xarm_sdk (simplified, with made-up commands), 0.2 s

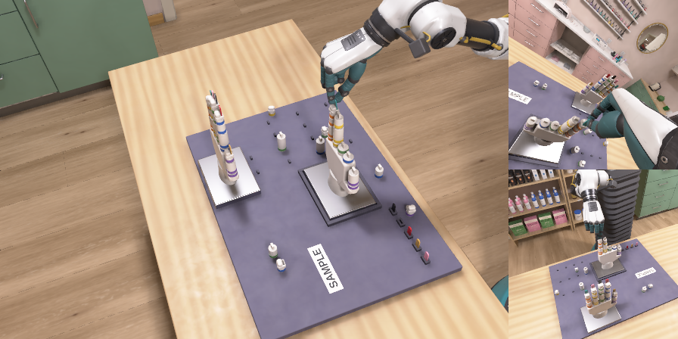R 559 -500 1104, 13 -6 -99, 93 -33 14, 0, tips 15 44 124, 16 54 126, 6 45 63, -10 43 56, -22 42 51. Base. Camera 1010 107 1783, -25 -60 -76, -87 49 -9
arm.set_servo_cartesian([558.9, -499.5, 1104.2, 171.8, 0.6, 70.5])
arm.set_gripper_position(0)
arm.move_thumb(14.6, 44.1, 123.8)
arm.move_index(16.2, 54.5, 126.2)
arm.move_middle(6.2, 44.8, 62.6)
arm.move_ring(-10.0, 42.5, 55.8)
arm.move_little(-21.7, 41.7, 50.6)
base.move(0.0, 0.0, 0.0)

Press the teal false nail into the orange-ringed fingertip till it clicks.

arm.set_servo_cartesian([557.7, -500.1, 1102.3, 170.3, -0.4, 70.5])
arm.move_thumb(21.5, 67.4, 113.2)
arm.move_index(21.4, 27.3, 113.0)
arm.move_ring(-10.1, 42.8, 55.5)
arm.move_little(-21.3, 41.7, 50.6)
base.move(-0.2, 0.0, 0.0)
